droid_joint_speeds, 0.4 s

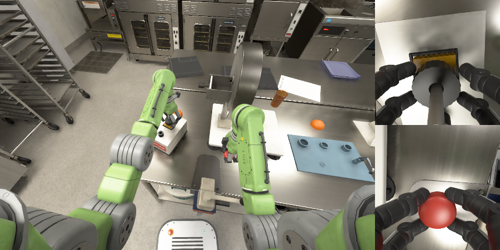R joints -2 -45 92 71 108 161 -70, 399 -188 161, 0 0 -100, -100 0 0, 15, tips 19 -15 146, 18 15 146, -18 17 145, -18 -17 146. L joints -12 20 67 14 45 -126 108, 603 88 151, 0 0 -100, -62 -78 0, 46, tips 18 31 147, 18 -31 146, -18 -30 146, -18 31 147. Torso joints 816. Base. Head 0 53. Camera 108 -1 765, 60 0 -80, -1 -100 0

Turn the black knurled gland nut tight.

[0.00, 0.00, 0.00, 0.00, 0.00, 0.00, 0.00, 1.00, 0.000, 0.000, 0.000, 0.000, 0.000, 0.000, 0.000, 0.000, 0.000, 0.000, 0.000, 0.000, 0.00, 0.00, 0.00, -0.01, 0.00, 0.00, 0.03, 0.68, 0.000, -0.012, 0.000, 0.000, 0.011, 0.000, 0.000, 0.008, 0.003, 0.000, -0.015, 0.000, 0.000, 0.000, 0.000, 0.000, 0.00, 0.00]
